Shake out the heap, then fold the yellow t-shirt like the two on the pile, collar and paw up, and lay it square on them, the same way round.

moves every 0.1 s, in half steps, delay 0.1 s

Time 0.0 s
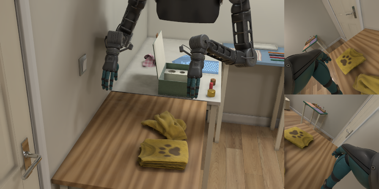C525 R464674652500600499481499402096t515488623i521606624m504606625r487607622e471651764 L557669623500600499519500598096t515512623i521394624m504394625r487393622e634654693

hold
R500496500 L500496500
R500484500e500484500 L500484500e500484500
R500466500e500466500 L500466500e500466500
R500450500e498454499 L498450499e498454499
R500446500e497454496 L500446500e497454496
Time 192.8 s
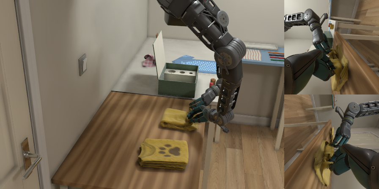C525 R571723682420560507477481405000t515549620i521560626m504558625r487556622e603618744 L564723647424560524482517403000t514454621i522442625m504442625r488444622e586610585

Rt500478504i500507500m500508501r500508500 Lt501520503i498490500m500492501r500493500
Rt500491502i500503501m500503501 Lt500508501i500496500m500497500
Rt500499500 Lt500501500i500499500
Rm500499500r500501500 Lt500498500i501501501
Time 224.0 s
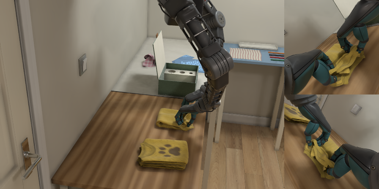C525 R566730680485599497403485482016t515531624i521562625m504562625r487562621e600620748 L556729651487599508583515446026t515474624i521433625m504433625r488433622e572617574

R502498501500500496500t500498500i500503500m500502500r500503500 L504498497497500496500t500505500i500495500m500495500r500495500
L504500497
R502498501502500497500 L505498498497500496500r500498500
Lm500499500
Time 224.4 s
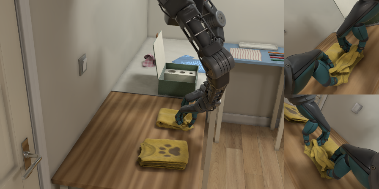C525 R566729680487599497403487482020t515529624i521564625m504564625r487565621e600620748 L557729650489599507583513446035t515478624i521428625m504429625r488428622e573616574

hold
hold
R500502500
R500504500 L500504500
R498508499 L498508499
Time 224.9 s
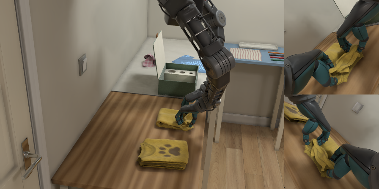C525 R567730680488599498402488482020t515529624i521565625m504564625r487565621e600620748 L557729650490599507583512446036t515479624i521428625m504428625r488427622e573616574

R498510499 L498510499
R500510500 L500510500
R501510498 L502510501
R500510500 L500510500
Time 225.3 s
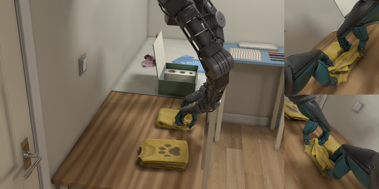C525 R567731680488599498402488482020t515529624i521564625m504564625r487565621e599621747 L557731650490599507583512446036t515479624i521428625m504428625r488427622e572617575

R498512499 L500510500
R500512500 L500512500
R500498500m500501501 L500498500
Ri500500501 L501496498
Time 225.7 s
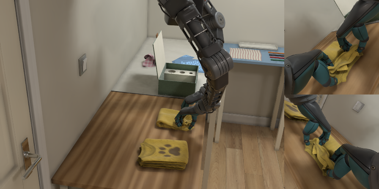C525 R566732680488599498402488482020t514529624i521564625m504564625r487565621e599621746 L557732650490599507583512446036t515479624i521428625m504428625r488428622e572618575

Rm500501501
hold
Li500500501m501500500
hold
Rt500499500i500502499m500503500r500502500 Lt500501500i500499500m500499500r500499500
R497502501499500502500m500504500 L500502500501500503500i500499500
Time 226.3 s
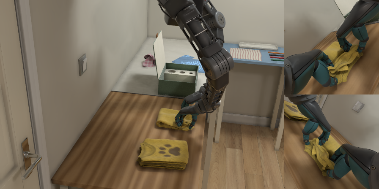C525 R566732680488599498402488482020t515529624i521564626m504564625r487565621e599621747 L557732650490599507583512446036t515479624i521428626m505427625r488427622e572617575

R497504501498500503500t500497500i500505499m500506500r500503500 L500504500503500504500m500498500
R496502500497500505500m500506501 L499504502504500505500i500499500r500499500
R496502500499500506500t501495500i500506500m500507501r500504500 L497502501504500505500t500501500i500498500m500498501r500499500
R496502500499500506500t501495501i500504501 L498502499503500504500m500498501
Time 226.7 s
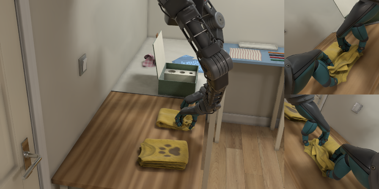C525 R566732680485599497403484482028t515526624i521569625m504570625r487568621e598622747 L557732650487599509583516446038t515480624i521426626m504426625r488426621e571619576

R496502500499500506500t501493501m500506501r500504500 L500502500503500504500t500502500i500498500m500497501r500499500
R496504500m500504500 L499502502503500504500r500499500
R496504500t501492500i500502500m500505500r500504500 L497504501t500503500i500498500m500497500r500498500
R494502499t501491500 L497504501
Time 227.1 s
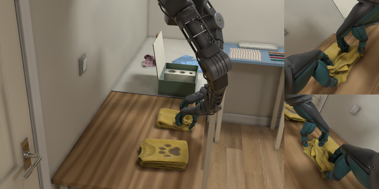C525 R565732680482598496403482482036t515523624i521572625m504576626r487572621e598622746 L557732650484598510582519446041t514480624i521424626m504424626r487425622e571619576

R494502499t501490500i500504500r500504500 L497502501t501503501i500499500
R496502500t501490501m500499500 L497502501i500501500m499499500
R496502500499500502500t501490501i500505500m500500499r500503500 Lt501504501i500500499m499499500r500499500
Rt501490501i500504500 L497504501t501504500i500500499
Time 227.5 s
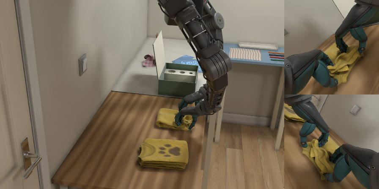C525 R564732679482598496403481482044t515517624i521575625m504577625r487576621e598622747 L556732650485598510582518446043t515481625i521424625m504423625r487424622e571619576

R497502501m500501500 Li500499500m500499500
Rt502493500i500501500 L497502501
hold
Rt501499500i500499500r500495500 L500502500t501503500i500501500
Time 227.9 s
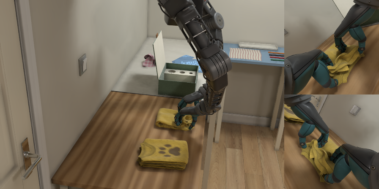C525 R563731679482598496403481482049t515514624i521578625m504578625r487577621e598622747 L556732651485598510582518446045t515483624i521423625m504423625r487423621e571619576

Rt500507500i500496500m500498500
Rt500513499i500494499m500497499 Lm501500500
Rt501514498i500493499m500496499
Rt501509499m500496500r500497500 Lm500501500
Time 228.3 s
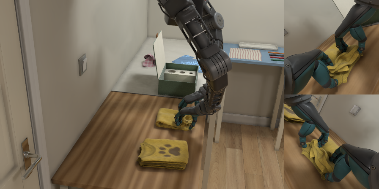C525 R563732680482598496403481482035t515524624i521573625m504575625r487572621e598622747 L556732651485598510582519446045t515483624i521424625m504423625r487423621e571619576

Rt500502500r500496500
Rt500498501r500496500 Lt501502501
Rm500498500r500497500
Ri500499501r500497500
hold
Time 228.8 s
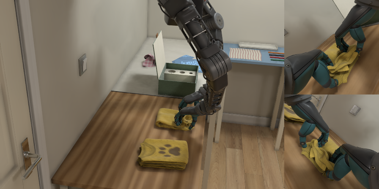C525 R563732679481598496404481482030t516526624i521570625m504571625r487567621e597623747 L556732651485598510582519446044t515483625i521424625m504424625r487423621e571619576

Rm500499500
Rt499499500m500499500r500498500
hold
Rm500499500
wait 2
Rt500499501
hold
R502498501t500498501r500501500
R504494500t500501500i500498500m500497500r500503500
R504488500t500508499i500495499m500498500r500499500
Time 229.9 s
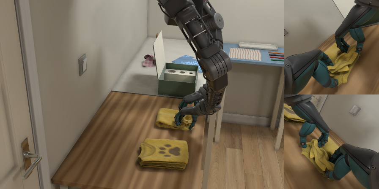C525 R563731680481598496404481482030t515525624i521569625m504570625r487565621e598622747 L556732651485598510582519446044t515483625i521424625m504424625r487423621e571619576

R503484499501500498500t501516496i500491498m500496499
R502482501502500497500t501519495i500490498m500495499r500497500
R502482501t501510497i500494499m500496499r500497500 Lt500502500
R500482500501500498500t500500501i500499500m500498500
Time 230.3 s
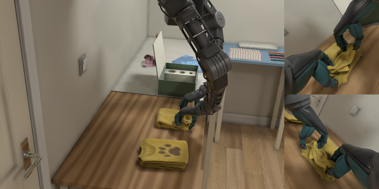C525 R564728679483598496403483482007t516541621i521560624m504565624r487564621e600620748 L556732651485598510582518446044t515483625i521424625m504424625r487423621e571619576

R499482502502500497500t500495502r500497500
R502480501t500494502i500501501r500497500
R501480503502500497500
R502484501t499496501i500501501 Lt501502500
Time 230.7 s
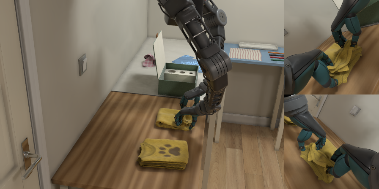C525 R564725680485599497403484482010t516537622i521561624m504564624r487561621e602618750 L556732651485598510582519446044t515483624i521424625m504423625r487423621e571619576

R499488502m500500501r500499500
Ri500501500
Rt500498501
hold
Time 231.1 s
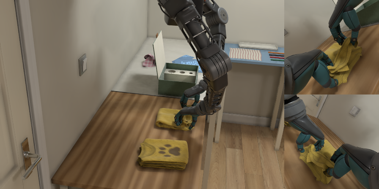C525 R564722680486599498403486482014t515534623i521562625m504564625r487559621e603616751 L556732651485598510582519446044t515483624i521424625m504423625r487423621e571619576

hold
Rr500499500
hold
R498500499501502498500
R494502499500502496500
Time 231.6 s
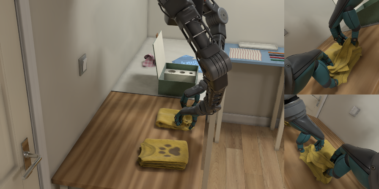C525 R564722680486599498403486482016t515532624i521562625m504564625r487558621e604616750 L556732651485598510582519446044t515483624i521424625m504423625r487423621e571619576

R487506499500500496500
R480510503499500493500
R477514501501500489500
R478516502502500488500
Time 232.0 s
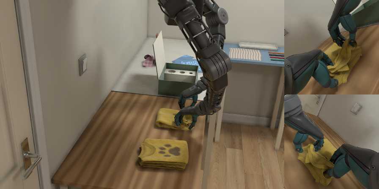C525 R561724680490599498402490482016t515532624i521562625m504564625r487558621e603616750 L556732651485598510582519446044t515483624i521424625m504423625r487423621e571619576

R481518501502500488500
R485522503502500488500t500496500i500503500m500501500r500505500
R486522501502500488500t500494500i500505500m500503500r500510500
R491516500501500489500t500495500 Lm501501501
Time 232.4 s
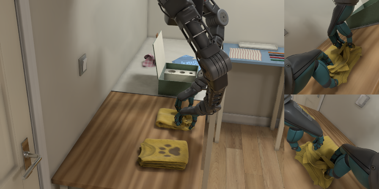C525 R558728680500600500402500482021t515529624i521565625m504565625r487562621e603618747 L556732651485598510582519446044t515483624i521424625m504423625r487423621e571619576

R496508500
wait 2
L500500500t500501501
Lm499500499
hold
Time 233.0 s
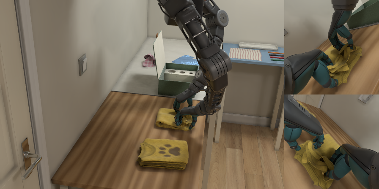C525 R558729680502600500402502482025t515527624i521567625m504567625r487568621e603618746 L556732651485598510582519446044t515483625i521424625m504424625r487423621e571619576

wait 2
Rt500499500
Rt500498500i500501500m500501500r500501500
R502504501501500498500 Lt500502499
R503504502
R503502502501498498500
R505500503t500498500i500503500m500502500r500502500 Lt500501500
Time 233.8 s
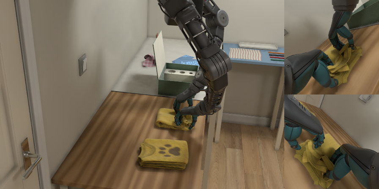C525 R558730680503600501402503482028t515525624i521568625m504568625r487569621e603618746 L556732650485598510582519446044t515483624i521424625m504424625r487423621e571619576

R506500501 Lm500499500
R506500501t500496500i500504500m500504500r500504500
R506500501
R506500501t500495500i500504500m500505500r500505500
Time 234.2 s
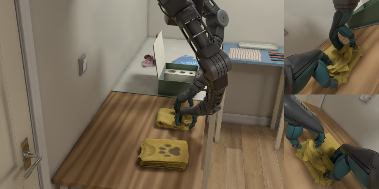C525 R559730681503600501402504481034t515522624i521571625m504571625r487572621e603617746 L556732650484598510582519446044t515483624i521424625m504423625r487423621e571619576

R506500501r500503500
R506500501t500495500i500505500m500505500r500505500
R506500501r500503500
R506500501t500495500i500505500m500505500r500505500
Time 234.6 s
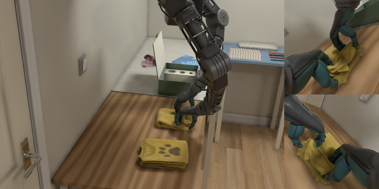C525 R560730681503600501402504481044t515517624i521576625m504576625r487577621e603617746 L556732651484598510582519446044t515483624i521424625m504423625r487423621e571619576

R506500501r500503500
R506502501t500495500i500504500m500505500r500504500 Lt500500501
R506500501m500503500r500503500
R504500500 Lm501500501
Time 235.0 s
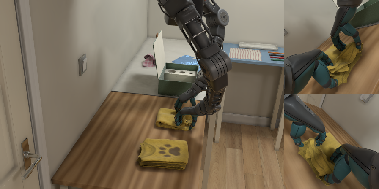C525 R562730681503600501402504481053t515513624i521581625m504581625r487581621e604617747 L556732651484598510582519446044t515483625i521424625m504423625r487423621e571619576

hold
Lm500501500
Lm499500500
Lm499500499
Lt500500499
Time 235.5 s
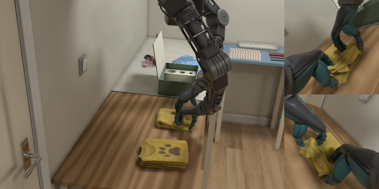C525 R562730681503600501402504481056t515511624i521582625m504582625r487583621e604617747 L556732650485598510582519446044t515483625i521424625m504424625r487423621e571619576

hold
Rt500503500i500499500m500499500r500495500
R500502500499502506500t500502500r500499500
R500504500498502512500r500496500 L500500500498500499500
R500506500497500517500t501509499i500495500m500497499r500496500
R500506500497500519500t501518498i500490500m500495499 L499500502499500497500
